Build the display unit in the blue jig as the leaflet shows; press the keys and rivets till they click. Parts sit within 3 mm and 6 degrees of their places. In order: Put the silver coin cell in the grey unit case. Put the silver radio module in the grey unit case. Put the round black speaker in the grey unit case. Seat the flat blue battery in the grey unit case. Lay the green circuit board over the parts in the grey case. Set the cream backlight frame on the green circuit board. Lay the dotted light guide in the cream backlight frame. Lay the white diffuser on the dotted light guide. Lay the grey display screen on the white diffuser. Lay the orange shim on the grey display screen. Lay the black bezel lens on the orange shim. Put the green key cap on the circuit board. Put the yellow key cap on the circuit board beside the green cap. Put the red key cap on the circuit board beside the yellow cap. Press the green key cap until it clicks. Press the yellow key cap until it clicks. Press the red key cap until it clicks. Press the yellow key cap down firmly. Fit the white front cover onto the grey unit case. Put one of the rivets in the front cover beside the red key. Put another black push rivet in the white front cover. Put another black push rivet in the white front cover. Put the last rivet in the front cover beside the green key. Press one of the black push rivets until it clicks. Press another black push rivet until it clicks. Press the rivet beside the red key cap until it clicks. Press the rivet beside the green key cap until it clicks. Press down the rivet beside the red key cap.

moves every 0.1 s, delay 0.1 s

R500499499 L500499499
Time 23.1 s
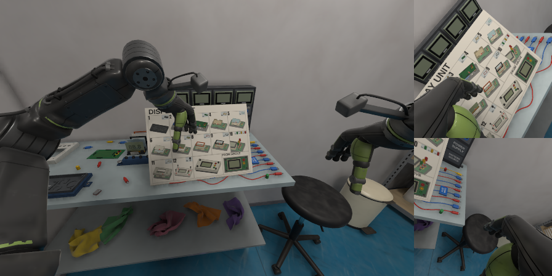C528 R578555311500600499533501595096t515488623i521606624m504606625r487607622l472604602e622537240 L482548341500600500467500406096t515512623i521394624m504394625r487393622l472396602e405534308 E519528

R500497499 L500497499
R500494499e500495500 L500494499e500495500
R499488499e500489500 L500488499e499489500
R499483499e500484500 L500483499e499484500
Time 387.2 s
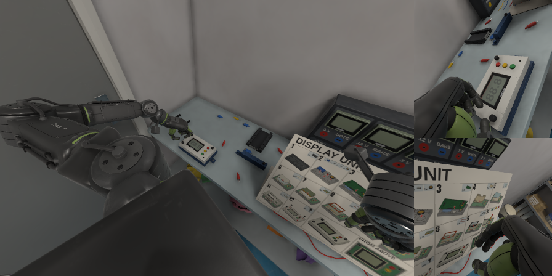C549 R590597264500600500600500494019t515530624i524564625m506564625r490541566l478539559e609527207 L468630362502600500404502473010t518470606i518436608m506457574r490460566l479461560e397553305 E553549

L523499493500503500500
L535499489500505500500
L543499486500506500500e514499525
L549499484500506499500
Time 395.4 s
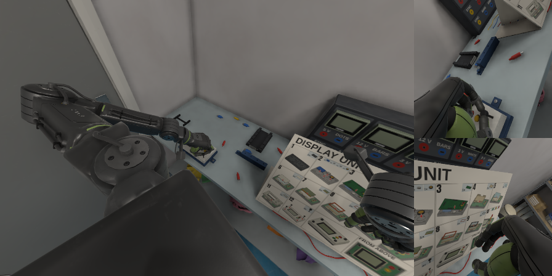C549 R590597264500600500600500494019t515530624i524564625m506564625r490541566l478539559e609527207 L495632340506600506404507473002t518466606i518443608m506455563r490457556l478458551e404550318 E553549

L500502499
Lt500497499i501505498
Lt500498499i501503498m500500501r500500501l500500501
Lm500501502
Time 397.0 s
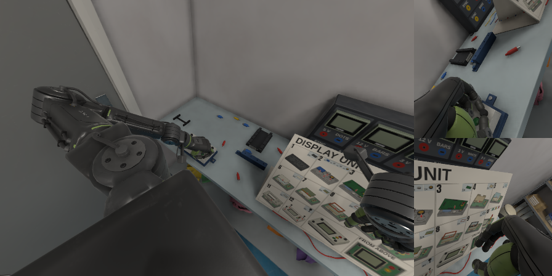C549 R590597264500600500600500494019t515530624i524564625m506564625r490541566l478539559e609527207 L495638340506600506404507473002t518466606i518443607m506456565r490458559l479459553e405552320 E553549

Lt500500499i500501500
Lt500502500i500498500
Lt500505501i500496499
Lt500505500i500495499
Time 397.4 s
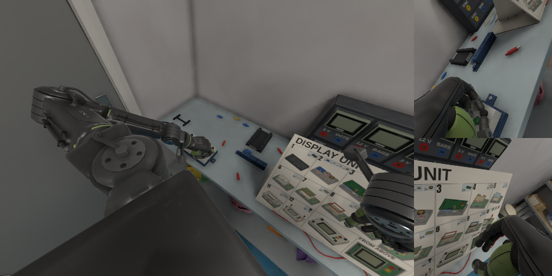C549 R590597264500600500600500494019t515530624i524564625m506564625r490541566l478539559e608527207 L495638340506600506404507473005t517468606i518440608m506456565r490458559l479459553e405552319 E553549

Lt500503500i499496500m500500501l500500501
Li499497500m500500504r500502503l500501503
Lm500500506r500502504l500501504
L500496499i500499500m500500506l500501504
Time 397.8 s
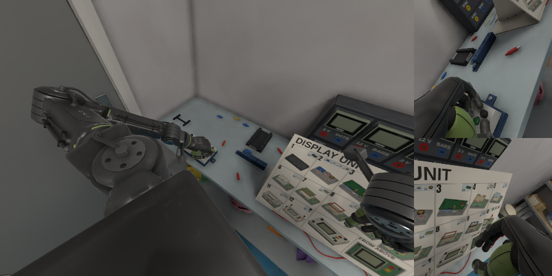C549 R590597264500600500600500494019t515530624i524564625m506564625r490541566l478539559e608527207 L495638340506600506404507473010t517471606i518436607m506456568r490459560l478460555e405552319 E553549

L500490499m500500505r500501503l501501504
L500485499m500500502r500500502l500500502
L500481499m500500502r500500502l501500502
L500484499r500500502
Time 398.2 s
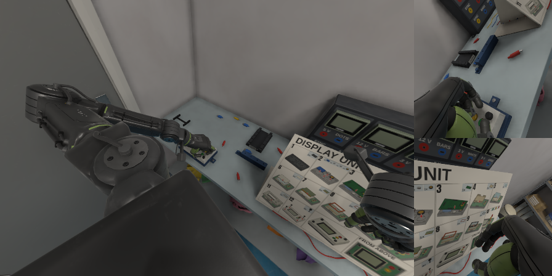C549 R590597264500600500600500494019t515530624i524564625m506564625r490541566l478539559e609527207 L495632340506600506404507473011t517471606i518435607m506456573r490460564l478461559e404549318 E553549

Lr500500502
L500498499
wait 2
Lt504498501i499497503m500500501
Lt525486503i498478509m499498517r500500505l500500501
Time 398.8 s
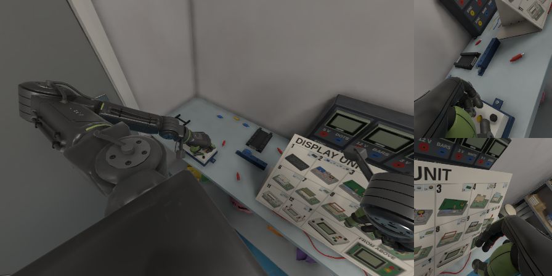C549 R590597264500600500600500494019t515530624i524564625m506564625r490541566l478539559e609527207 L495631340506600506404507473011t517471606i518435607m506457574r490460566l479461560e403548317 E553549

Lt542468495i500451507m498473545r498490535l499500514
Lt544452482i508433491m497421545r493448554l492480539
Lt523444470i509448485m499400516r493404531l483438538
Lt500453470i509470482m500416483r494405497l480422514
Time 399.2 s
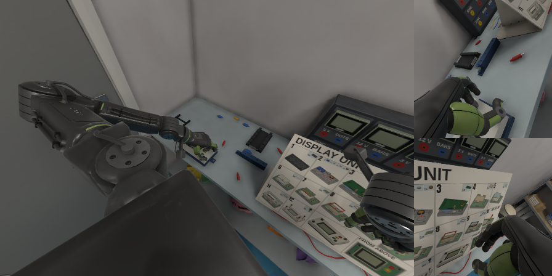C549 R590597264500600500600500494019t515530624i524564625m506564625r490541566l478539559e609527207 L495631340506600506404507473028t565435599i520377612m504409627r486436615l477454588e403548317 E553549

Lt490471479i504489490l484438490
Lt492489491i501499499m500488489l494473485
Lt497506505i494523519m500519513r500504503l498495495
Lt493523513i491556530m500568520r502549521l503521511
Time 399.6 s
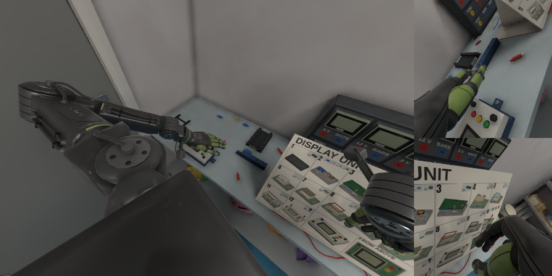C549 R590597264500600500600500494019t515530624i524564625m506564625r490541566l478539559e608527207 L495631340506600506404507473030t560398574i526359599m504348604r482357600l458382590e403548317 E553549

Lt482536514i492581523m501600489r506591502l513561508
Lt470544503i497571507m502582459r507591464l519574482
Lt471537495m502542452r506554451l515556462
Lt481523495i501514497m501510473l510522465
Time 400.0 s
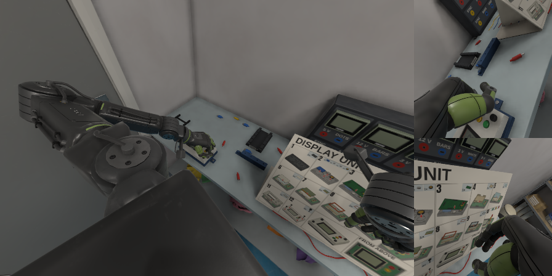C549 R590597264500600500600500494019t515530624i524564625m506564625r490541566l478539559e609527207 L495631340506600506404507473000t537438587i517445626m505452591r489455591l470452589e403548317 E553549

Lt490510497r501502489
Lt492507497i499497501r500501494l501501494
Lt493503495i499497500m500500499r500500495l500500496e497505497
Lt497502498i500501499l500499496e495511494
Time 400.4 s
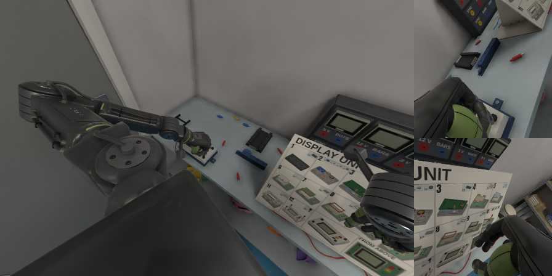C549 R590597264500600500600500494019t515530624i524564625m506564625r490541566l478539559e609527207 L495631340506600506404507473000t525454584i517451625m506456575r490461570l477462563e403548317 E553549

Lt498501498i500499500e495513491
Li500501500e495515491
Li500502500e496516491
Le496516491
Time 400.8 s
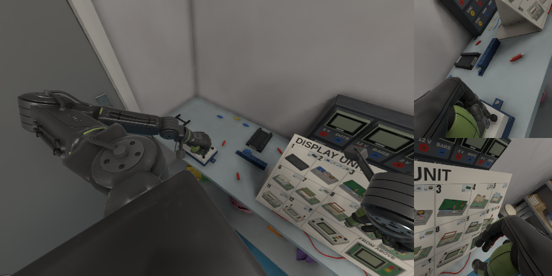C549 R590597264500600500600500494019t515530624i524564625m506564625r490541566l478539559e609527207 L495631340506600506404507473000t521456581i517453624m506456574r490460566l477461559e401556313 E553549

Li500500501
Li500499500
hold
hold
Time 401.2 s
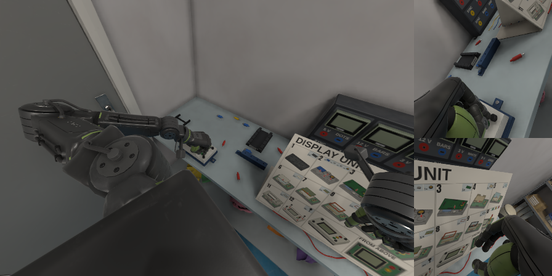C549 R590596264500600500600500494019t515530624i524564625m506564625r490541566l478539559e609527207 L495630340506600506404507473000t521456581i518454624m506456574r490460566l477461559e400557312 E553549

L494498507500499499500
L487496516500498497500i500498501e495492492
L479495525501498495500e493487489
L473494532501498494500e494488489
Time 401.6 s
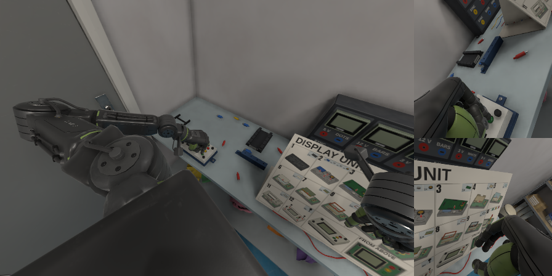C549 R590597264500600500600500494019t515530624i524564625m506564625r490541566l478539559e608527207 L491630345509599506405510472000t521457581i518454624m506456574r490460566l477461559e399554309 E553549

L470493537501497494500e493502485
L470492538501497494500i499499500e493518482
L472493535501498494500e496528484
L474493532501498494500
